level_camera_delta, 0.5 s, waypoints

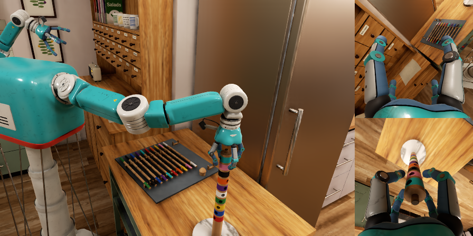R 165 440 656, 1 100 1, 95 -1 30, 51, tips 0 -32 123, 32 0 123, 0 32 123, -32 0 123. L -618 173 1354, 83 55 11, 22 -14 -97, 126, tips 0 73 123, 73 0 123, 0 -73 123, -73 0 123. Base. Camera 1628, 1 41 91, 100 -2 0

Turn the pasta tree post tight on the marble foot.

R500500500499442499502t500500500i500500500m500501500r499500500 L500500500 B500500500
